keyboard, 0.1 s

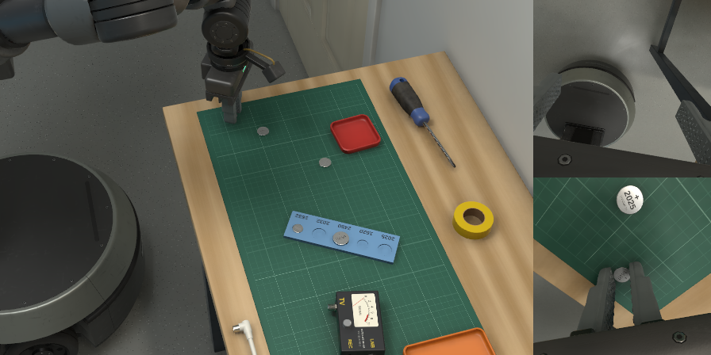R -71 1042 1001, 0 100 0, -30 0 -95, 16. L -93 989 1237, 0 100 0, 26 0 -96, 110. Camera 1054, -1 77 63, 100 1 0

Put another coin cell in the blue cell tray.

R> d3 r5 s5 x3
